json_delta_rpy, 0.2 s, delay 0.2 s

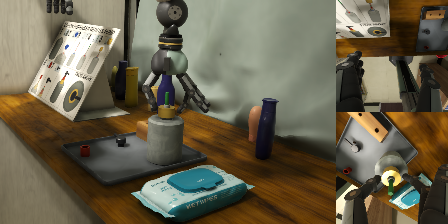R 573 -156 150, 0 0 -100, 79 -61 0, 48, tips 0 -34 144, 23 101 131, 0 32 146, -23 98 133. L 419 246 374, 0 0 -100, 0 -100 0, 126, tips 0 76 145, 23 -74 147, 0 -74 147, -23 -74 147. Base. Camera 93 -951 389, 50 83 -26, 86 -51 5

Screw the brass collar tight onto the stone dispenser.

{"right": {"position": {"x": -0.5, "y": 1.9, "z": 0.4}, "grip": 0.32, "thumb": {"thumb_x": 0.0, "thumb_y": 4.1, "thumb_z": 0.0}, "middle": {"middle_x": 0.0, "middle_y": -4.8, "middle_z": 0.0}, "ring": {"ring_x": 0.0, "ring_y": -0.9, "ring_z": 1.9}}}
